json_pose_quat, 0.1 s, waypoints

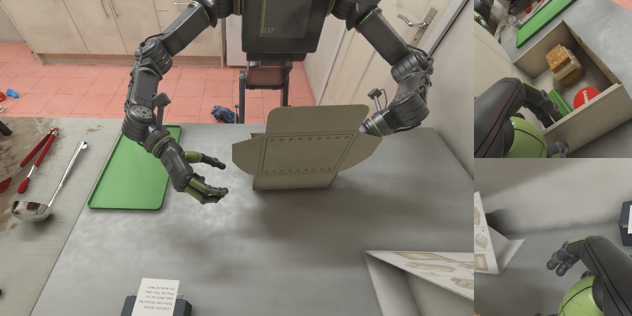R 661 -191 157, -5 88 -48, 100 6 1, 57, tips 14 11 124, 24 83 125, 6 83 125, -10 40 66, -22 40 59. L 515 119 66, 2 -13 -99, -7 99 -13, 21, tips 15 -29 125, 24 -65 125, 6 -65 125, -10 -40 66, -22 -39 59. Base. Camera 952 -154 588, -63 0 -77, -1 100 1
{"right": {"position": [0.661, -0.191, 0.157], "rotation": [0.371, -0.588, -0.627, -0.353], "gripper": 0.057, "thumb": [0.014, 0.011, 0.124], "index": [0.024, 0.083, 0.125], "middle": [0.006, 0.083, 0.125], "ring": [-0.010, 0.040, 0.066], "little": [-0.022, 0.040, 0.059]}, "left": {"position": [0.515, 0.119, 0.066], "rotation": [0.006, -0.037, 0.997, -0.065], "gripper": 0.021, "thumb": [0.015, -0.029, 0.125], "index": [0.024, -0.065, 0.125], "middle": [0.006, -0.065, 0.125], "ring": [-0.010, -0.040, 0.066], "little": [-0.022, -0.039, 0.059]}, "base": [0.000, 0.000, 0.000]}

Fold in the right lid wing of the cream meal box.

{"right": {"rotation": [0.372, -0.587, -0.626, -0.353], "gripper": 0.058, "thumb": [0.015, 0.010, 0.124], "little": [-0.021, 0.040, 0.057]}, "left": {"position": [0.516, 0.119, 0.056], "rotation": [0.009, -0.042, 0.997, -0.062], "gripper": 0.020, "thumb": [0.015, -0.029, 0.124], "index": [0.024, -0.065, 0.126], "middle": [0.006, -0.064, 0.126], "little": [-0.021, -0.039, 0.059]}}
